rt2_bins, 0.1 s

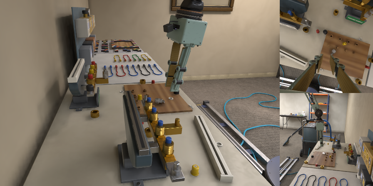R 877 -35 115, 14 -6 -99, 15 -99 8, 33. Base. Camera 1117 659 379, -15 -91 -39, -99 16 1

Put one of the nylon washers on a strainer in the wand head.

0 123 113 122 132 134 120 207 128 128 128
